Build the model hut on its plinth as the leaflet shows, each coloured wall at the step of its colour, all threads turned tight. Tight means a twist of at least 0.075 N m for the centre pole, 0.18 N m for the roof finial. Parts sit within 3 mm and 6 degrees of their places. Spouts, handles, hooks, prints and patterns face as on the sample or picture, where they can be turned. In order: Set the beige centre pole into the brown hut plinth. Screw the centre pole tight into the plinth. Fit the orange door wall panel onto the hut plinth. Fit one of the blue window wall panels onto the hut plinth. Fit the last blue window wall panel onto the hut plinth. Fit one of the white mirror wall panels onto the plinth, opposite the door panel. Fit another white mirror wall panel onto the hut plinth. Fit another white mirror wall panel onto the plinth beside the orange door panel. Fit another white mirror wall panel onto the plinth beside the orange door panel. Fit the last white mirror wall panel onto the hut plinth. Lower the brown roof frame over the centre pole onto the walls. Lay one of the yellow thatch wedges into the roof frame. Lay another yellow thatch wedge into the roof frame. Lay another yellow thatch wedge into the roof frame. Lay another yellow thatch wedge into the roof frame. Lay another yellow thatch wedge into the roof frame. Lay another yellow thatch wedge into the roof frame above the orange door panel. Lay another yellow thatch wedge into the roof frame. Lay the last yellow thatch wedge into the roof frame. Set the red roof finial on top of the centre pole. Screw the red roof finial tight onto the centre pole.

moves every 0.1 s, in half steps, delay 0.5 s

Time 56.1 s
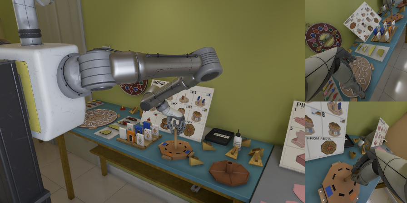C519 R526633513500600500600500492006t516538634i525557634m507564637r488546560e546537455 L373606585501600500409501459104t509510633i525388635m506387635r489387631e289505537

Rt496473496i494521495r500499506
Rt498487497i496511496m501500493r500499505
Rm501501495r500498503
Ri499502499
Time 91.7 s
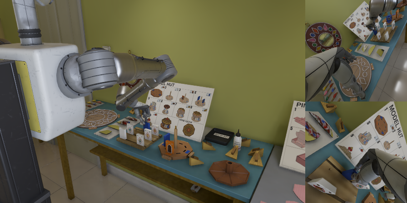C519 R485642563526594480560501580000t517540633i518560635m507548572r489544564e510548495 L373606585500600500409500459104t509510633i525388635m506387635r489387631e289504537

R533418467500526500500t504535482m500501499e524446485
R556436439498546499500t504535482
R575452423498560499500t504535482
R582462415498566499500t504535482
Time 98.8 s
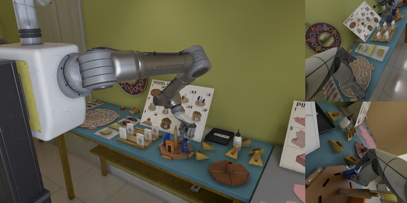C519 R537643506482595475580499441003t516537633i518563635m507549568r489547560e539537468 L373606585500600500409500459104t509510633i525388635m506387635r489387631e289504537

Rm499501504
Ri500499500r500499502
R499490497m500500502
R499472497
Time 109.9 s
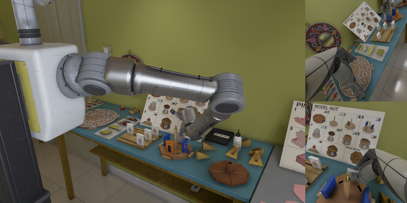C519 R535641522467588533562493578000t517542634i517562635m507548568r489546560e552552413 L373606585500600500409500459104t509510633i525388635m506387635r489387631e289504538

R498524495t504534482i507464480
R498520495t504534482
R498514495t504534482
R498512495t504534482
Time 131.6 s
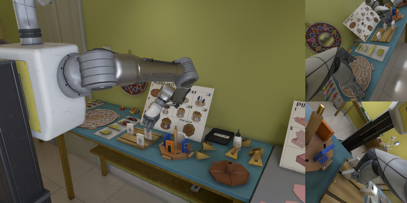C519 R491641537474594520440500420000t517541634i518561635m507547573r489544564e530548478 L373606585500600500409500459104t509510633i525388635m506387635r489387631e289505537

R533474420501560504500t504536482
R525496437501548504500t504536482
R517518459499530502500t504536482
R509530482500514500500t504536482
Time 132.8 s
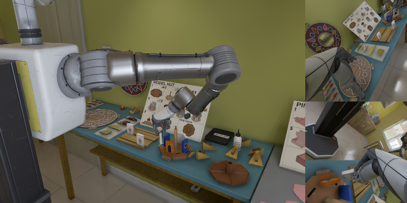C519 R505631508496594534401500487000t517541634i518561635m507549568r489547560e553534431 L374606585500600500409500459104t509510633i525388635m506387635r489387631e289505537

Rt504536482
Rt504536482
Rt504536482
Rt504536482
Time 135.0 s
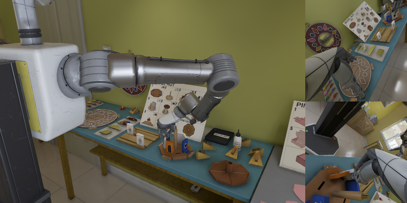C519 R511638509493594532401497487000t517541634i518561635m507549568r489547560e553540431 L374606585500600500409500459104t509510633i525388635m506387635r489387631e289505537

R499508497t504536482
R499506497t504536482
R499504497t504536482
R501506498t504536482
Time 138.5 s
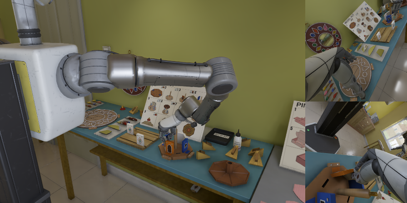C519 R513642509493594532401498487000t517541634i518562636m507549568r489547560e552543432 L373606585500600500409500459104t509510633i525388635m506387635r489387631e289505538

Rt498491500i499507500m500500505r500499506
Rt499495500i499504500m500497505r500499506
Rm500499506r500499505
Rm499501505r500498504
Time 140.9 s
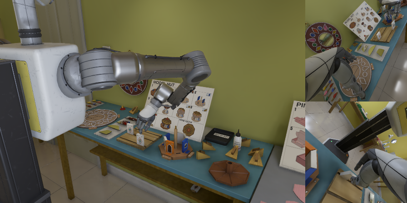C519 R484635523474594522435499424011t515531634i516571635m507547580r489543571e539542467 L373606585500600500409500459104t509510633i525388635m506387635r489387631e289505537

R497512497501500498500
R496524494
R498526495501498498500
R499520497
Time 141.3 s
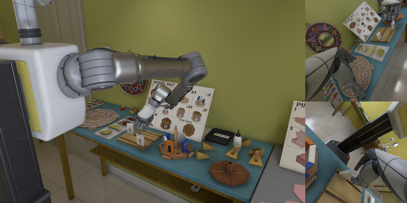C519 R482636524472594520440499420011t515531634i516571635m507547580r489543571e537543470 L374606585500600500409500459104t509510633i525388635m506387635r489387631e289505537

R499512497
hold
hold
hold
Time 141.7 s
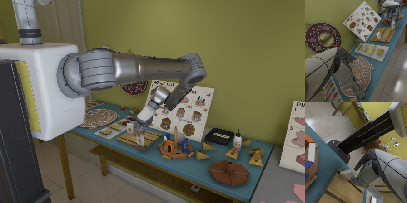C519 R481640523473594520440500420011t515531634i516571635m507547580r489543571e536544471 L373606585500600500409500459104t509510633i525388635m506387635r489387631e289505537

hold
hold
R501498496
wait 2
R501498498
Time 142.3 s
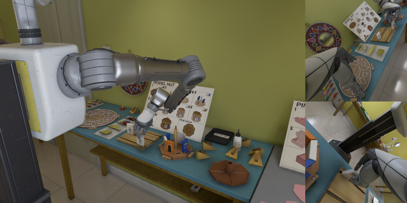C519 R481642523473594520440500420011t515531634i516571635m507547580r489543571e535546471 L373606585500600500409500459104t509510633i525388635m506387635r489387631e289505537

hold
Ri500499500
Rt500503500i500495500
hold
Rt500503501i500495500
Rt501503501i501495500
Rt501504500i501495500
Rt501505500i501495500
Rt501505500i500495500
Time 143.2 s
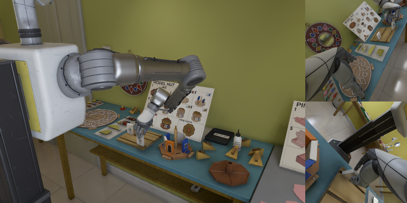C519 R481642523473594520440500420011t515531634i516570635m507547580r489543571e535546471 L373606585500600500409500459104t509510633i525388635m506387635r489387631e289505537

Rt501507498i501493498
Rt502521491i504479490m500500497r500501497
Rt504534483i507467481r500500497
Rt505536481i506464478m500500496r500500497
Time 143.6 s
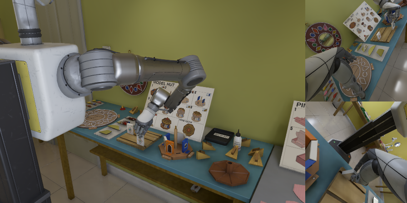C519 R481642523473594520440500420003t516536635i517563636m507547580r489543571e535546471 L373606585500600500409500459104t509510633i525388635m506387635r489387631e289505537

Rt504535482m500500497r500500497
Rt505535482i507464479m500500497r500500497
Rt504535482m500500497r500500497
Rt504535482m500500497r500501497
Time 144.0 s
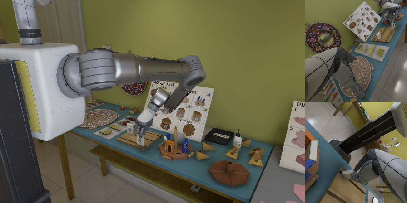C519 R481642523473594520440500420000t517539634i519560636m507547579r489544570e535546471 L373606585500600500409500459104t509510633i525388635m506387635r489387631e289505537

R501496498t504535482m500500497r500501497
R501482496t504535482m500500497r500501497
R505466493t504535482m500500497
R523454483500490500500t504535482m500501497r500501498
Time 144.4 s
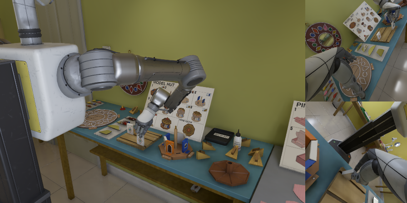C519 R481642523473594520440500420000t517540634i518560635m507547575r489544567e535546471 L373606585500600500409500459104t509510633i525388635m506387635r489387631e289505537

R546448472500480500500t504535482
R565446460500470500500t504535482r500501499
R579448452500464500500t504535482e518450474
R585450446497462501500t504535482
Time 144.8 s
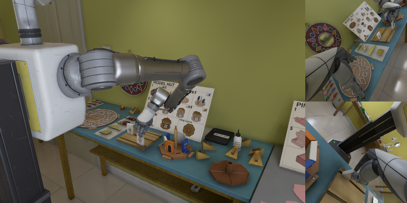C519 R481640523473594520440500420000t517540634i518560635m507547571r489545562e536545471 L373606585500600500409500459104t509510633i525388635m506387635r489387631e289505537

R589456443497460501500t504535482
R591468441498458499500t504535482
R593478442498458499500t504535482
R596490441498456499500t504535482
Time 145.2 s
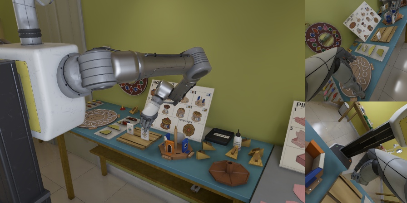C519 R490630518471594517451501413000t517540634i518560635m507548568r489546560e540537466 L373606585500600500409500459104t509510633i525388635m506387635r489387631e289505537

R593504442498456499500t504535482e507484481
R575528451498464499500t504535482
R556548463498474499500t504535482
R531550479499486497500t504535482
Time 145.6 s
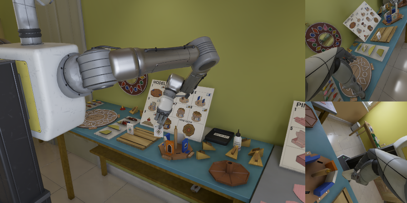C519 R508621506467594508478501402000t517540634i518560635m507548568r489546560e544528459 L373606585500600500409500459104t509510633i525388635m506387635r489387631e289505537

R512540491t504535482
R499522496t504535482
Rt504535482
Rt504535482
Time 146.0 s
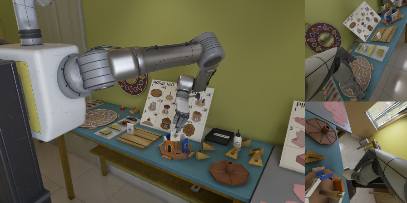C519 R527622495465594498508501400000t517540634i518560635m507548568r489546560e546525453 L374606585500600500409500459104t509510633i525388635m506387635r489387631e289505537

Rt504535482
R500500500t504535482
R497512509501498498500t504535482
R493524519501496496500t504535482
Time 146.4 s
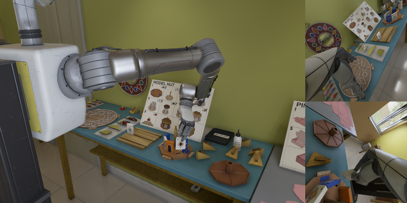C519 R531631492466594495514500401000t517540634i518560635m507548568r489546560e546530454 L374606585500600500409500459104t509510633i525388635m506387635r489387631e289505537

R494528521502496494500t504535482
R495526519t504535482
R496514511t504535482
Rt504535482
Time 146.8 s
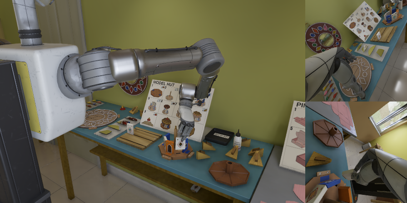C519 R531631492466594495514500401000t517540634i518560635m507548568r489546560e546530455 L374606585500600500409500459104t509510633i525388635m506387635r489387631e289505537

Rt504535482
Rt503535483
R501500498t503535483
R499500502501500498500t503535482
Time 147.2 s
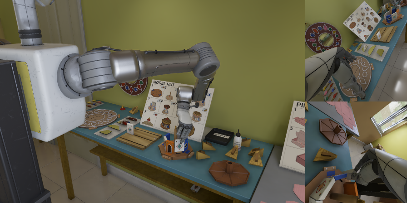C519 R530637497469595495516500401000t517540634i518560635m507548568r489546560e543534460 L374606585500600500409500459104t509510633i525388635m506387635r489387631e289505537

R497500508t503535482
R499498508t503535482
R500500506t503535482
R499502502t503535483
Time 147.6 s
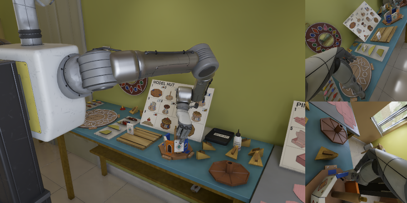C519 R530637498469595495516500401000t517540634i518560635m507548568r489546560e543535460 L374606585500600500409500459104t509510633i525388635m506387635r489387631e289505537

R499504497t503535483
R501506498t503535483
R501508498t503535483
R499508497t503535483
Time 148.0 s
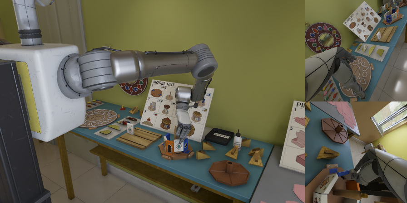C519 R529638499470595495516500401000t517540634i518560635m507548568r489546560e542535462 L374606585500600500409500459104t509510633i525388635m506387635r489387631e289505537

R499506497t503535483
R501506498t503535483
R501506496t503535483
Rt503535483
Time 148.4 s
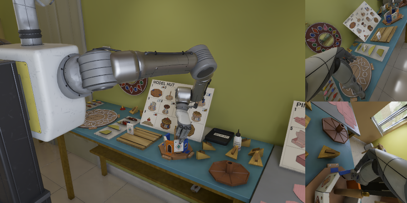C519 R529639500470595495516500401000t517540634i518560635m507548568r489546560e542536462 L374606585500600500409500459104t509510633i525388635m506387635r489387631e289505537

Rt503535483
R499504497t503535483
Rt503535483
Rt503535483
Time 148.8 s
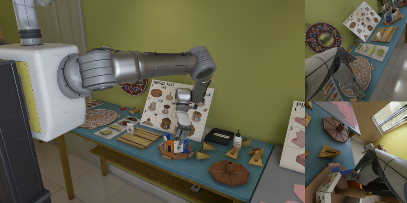C519 R529640500470595496516500401000t517540634i518560635m507548568r489546560e542537463 L373606585500600500409500459104t509510633i525388635m506387635r489387631e289505537

R499508497t503535483
R497512497t503535483
R497516497t503535483
R499520496t503535483
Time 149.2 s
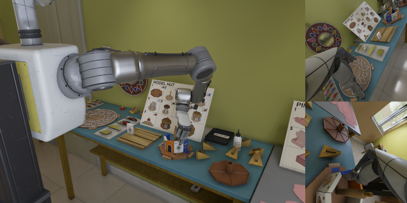C519 R529640500470595496516501401000t517540634i518560635m507548568r489546560e542537463 L373606585500600500409500459104t509510633i525388635m506387635r489387631e289505537

R499520496t503535483
R499520496t504536482
R499524497t504536482
R499526496t504536482
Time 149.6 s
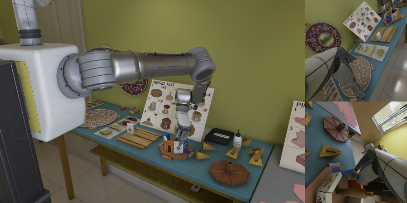C519 R529641500470595496516501401000t517540634i518560635m507548568r489546560e542538463 L373606585500600500409500459104t509510633i525388635m506387635r489387631e289505537

R499526496t504535482
R499524496t504535482
R499520496t504535482
R499514496t504535482
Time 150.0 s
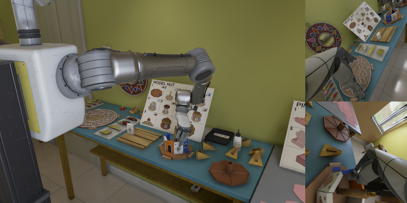C519 R529642500470595496516501401000t517540633i517560635m507548568r489546560e541539463 L373606585500600500409500459104t509510633i525388635m506387635r489387631e289505537

R499512496t504535482
R499510496t504535482
R499508496t504536482
Rt504536482
Rt504536482
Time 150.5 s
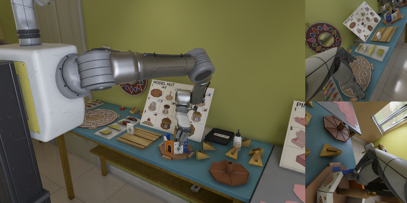C519 R529642500470595496516501401000t517540633i517560635m507548568r489546560e541539463 L373606585500600500409500459104t509510633i525388635m506387635r489387631e289505538

Rt504536482
Rt503528488i505472486
Rt501510497i502490497
Rt500499500i499500500
Ri499500500
Ri500501500
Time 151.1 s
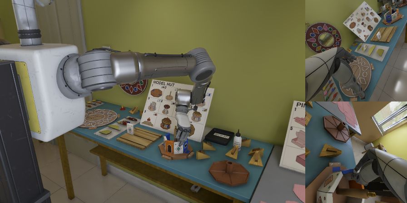C519 R529642500470595496516501401000t517540633i518560635m507548568r489546560e541539463 L373606585500600500409500459104t509510633i525388635m506387635r489387631e289505537

Rt500500499
Rt500498499i500502499
Rt499494500i499507499m500499503r500499503
Rt499493501i499509500m500497505r500498506
R501500498t499496501i499506500m500499507r500497507
Rr500499506
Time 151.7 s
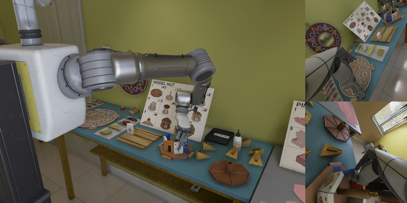C519 R529643500470595495516500401002t516537634i517562636m507548568r489546560e541540463 L374606585500600500409500459104t509510633i525388635m506387635r489387631e289505537

Rm500500503r500500505
Ri500499500m500500502
Rm500500502r500500502
R501496498m500500502
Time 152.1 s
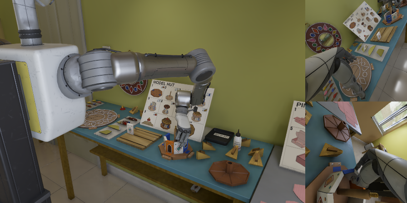C519 R529643500470595495516500401009t516532634i517569635m507547571r489545563e541540463 L373606585500600500409500459104t509510633i525388635m506387635r489387631e289505537

R501482498m500500502
R499464497m500500502
R499446497m500501502
R499430497e505452493
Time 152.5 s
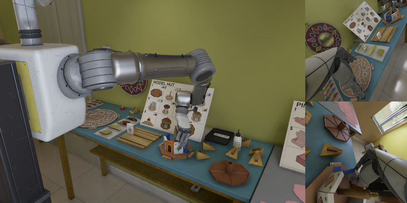C519 R529643500470595495516500401012t515531634i517571635m507546576r489544571e541540463 L374606585500600500409500459104t509510633i525388635m506387635r489387631e289505537

R492418504499502502500
R483418513499506502500
R460446534498516506500
R435480557498524510500
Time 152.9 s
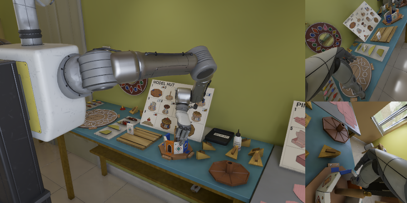C519 R529638500470595496516501401011t515531634i517570635m507546579r489544571e542537462 L374606585500600500409500459104t509510633i525388635m506387635r489387631e289505537

R422508570500528511500
R421520572500530511500
R420524569500530511500e466550554
R418524568502530511500e465546545
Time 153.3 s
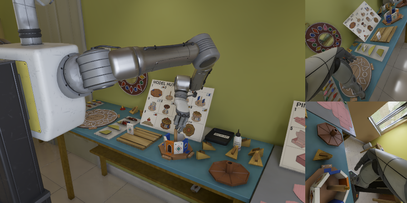C519 R526622502469595497513501401012t515531634i517570635m507547580r489544571e543526460 L373606585500600500409500459104t509510633i525388635m506387635r489387631e289505537

R421524567503530510500e464546540
R422524568505530510500
R420524569505530510500
R420524569505532510500
